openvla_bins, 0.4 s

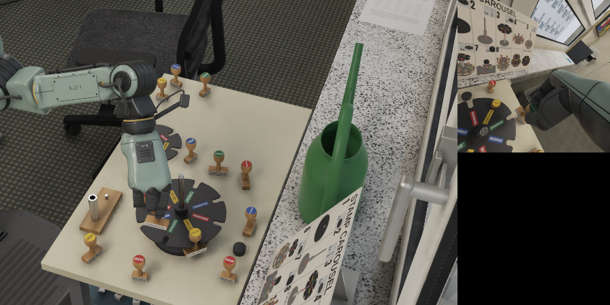R -146 106 1462, -5 70 71, 22 70 -68, 11, tips 20 35 149, 21 74 151, 8 55 76, -13 52 67. Camera 2032, 4 -71 -70

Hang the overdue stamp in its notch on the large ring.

128 182 160 128 134 133 0 128 128 128 128 128 128 128 128 128 128 128 128
